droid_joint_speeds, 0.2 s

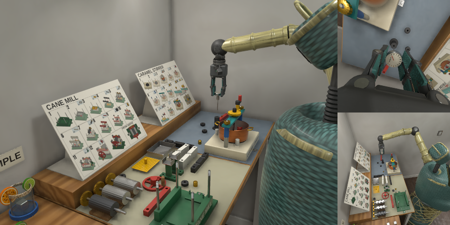R joints 140 37 39 90 -51 -78 88, 790 -301 213, 0 0 -100, 84 54 0, 37. Torso joints 513. Base. Camera -284 712 632, 79 -51 -34, -55 -83 -3

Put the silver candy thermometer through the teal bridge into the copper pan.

[0.20, -0.03, 0.07, -0.05, 0.13, -0.25, 0.00, 0.73, -0.003, 0.000, 0.000, 0.00]
